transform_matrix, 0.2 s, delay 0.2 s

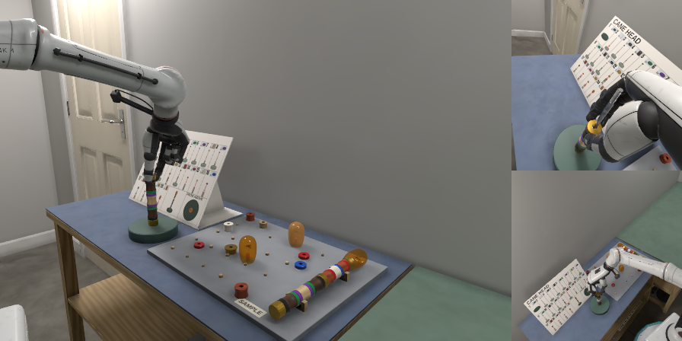R 519 281 177, -23 14 -96, 55 83 -1, 19, tips 20 46 176, 34 86 178, 9 88 177, -15 61 79, -31 60 72. Base. Camera 220 -689 429, 54 80 -24, 83 -56 0
matrix: -0.801 0.554 -0.227 0.519 0.536 0.832 0.140 0.281 0.266 -0.010 -0.964 0.177; gripper: 0.019; thumb: 0.020 0.046 0.176; index: 0.034 0.086 0.178; middle: 0.009 0.088 0.177; ring: -0.015 0.061 0.079; little: -0.031 0.060 0.072
base: 0.000 0.000 0.000

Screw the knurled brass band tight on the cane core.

matrix: -0.694 0.693 -0.197 0.517 0.673 0.721 0.167 0.280 0.258 -0.017 -0.966 0.176; gripper: 0.004; thumb: 0.029 0.076 0.166; index: 0.031 0.070 0.173; middle: 0.008 0.074 0.171; little: -0.030 0.059 0.073
